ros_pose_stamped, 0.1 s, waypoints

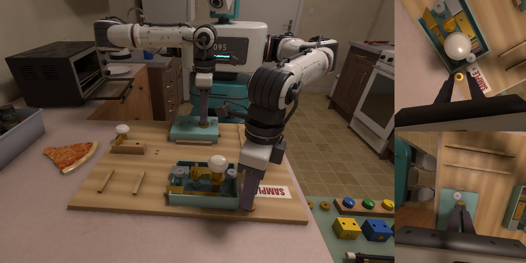R 349 -19 984, 0 0 -100, 99 14 0, 7. L 624 143 950, 0 0 -100, -97 24 0, 39. Base. Camera 968 95 1331, -83 -18 -53, -22 98 0
right_pose: {position: {x: 0.3495, y: -0.0187, z: 0.9838}, orientation: {x: 0.656, y: 0.755, z: -0.002, w: 0.000}}
right_gripper: {position: 0.0067}
left_pose: {position: {x: 0.6245, y: 0.1427, z: 0.9500}, orientation: {x: 0.615, y: -0.789, z: -0.001, w: 0.000}}
left_gripper: {position: 0.0386}
base: {forward: 0.0000, left: 0.0000, turn_left: 0.000}

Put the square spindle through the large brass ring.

right_pose: {position: {x: 0.3495, y: -0.0187, z: 0.9839}, orientation: {x: 0.656, y: 0.755, z: -0.002, w: 0.000}}
right_gripper: {position: 0.0004}
left_pose: {position: {x: 0.6243, y: 0.1428, z: 0.9497}, orientation: {x: 0.613, y: -0.790, z: -0.001, w: 0.000}}
